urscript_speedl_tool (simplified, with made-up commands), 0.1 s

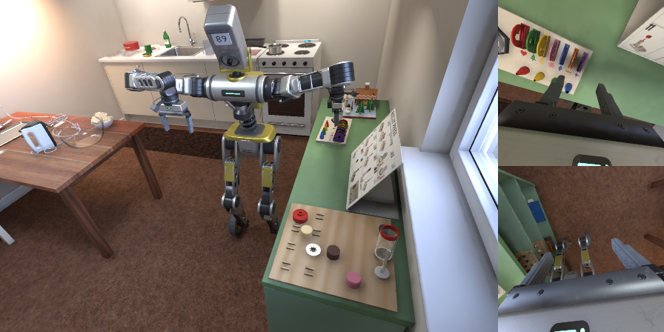R -354 525 1031, 0 100 0, -94 0 33, 110. L 390 685 1281, 7 100 -1, -23 0 -97, 60. Base. Camera 831, -6 59 81, 100 10 0

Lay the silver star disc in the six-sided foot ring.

right: speedl(in_tool([0.000, 0.000, 0.000, 0.00, 0.00, 0.00]), a=5)
right: rq_move(0)
left: speedl(in_tool([0.000, 0.000, 0.000, 0.00, 0.00, 0.00]), a=5)
left: rq_move(115)
set_base([0.045, 0.000, 0.00])
